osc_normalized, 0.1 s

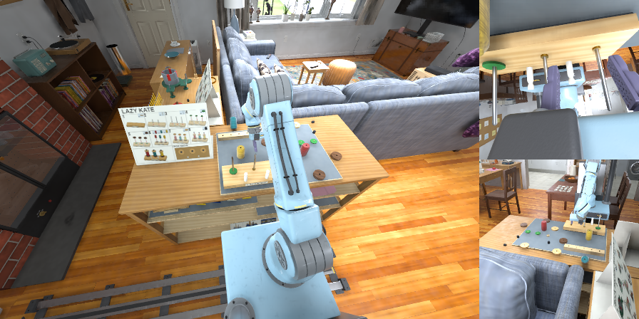R 532 -9 111, -53 -6 -85, 10 -100 1, 55. Base. Head -10 52. Camera 14 171 716, 61 -11 -79, -18 -98 0

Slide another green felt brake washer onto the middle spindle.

[0.036, -0.135, 0.005, 0.002, 0.001, 0.031, -0.53, 0.000, 0.000, 0.000, 0.000, 0.000]
